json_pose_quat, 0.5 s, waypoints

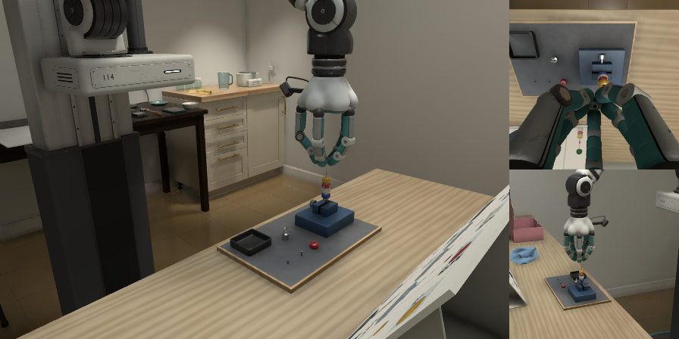R 647 93 157, 0 0 -100, 87 50 0, 14, tips 0 -14 147, 15 -5 146, 9 13 147, -9 12 146, -13 -4 148. Camera 976 -510 368, -60 73 -33, 77 64 -2
{"arm": {"position": [0.647, 0.093, 0.157], "rotation": [0.002, 0.501, 0.865, -0.001], "gripper": 0.014, "thumb": [0.000, -0.014, 0.147], "index": [0.015, -0.005, 0.146], "middle": [0.009, 0.013, 0.147], "ring": [-0.009, 0.012, 0.146], "little": [-0.013, -0.004, 0.148]}}

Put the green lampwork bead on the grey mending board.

{"arm": {"position": [0.668, -0.044, 0.085], "rotation": [0.001, 0.502, 0.865, -0.001], "gripper": 0.000, "thumb": [0.000, -0.010, 0.145], "index": [0.011, -0.004, 0.145], "middle": [0.006, 0.008, 0.144], "ring": [-0.007, 0.010, 0.144], "little": [-0.006, -0.002, 0.144]}}
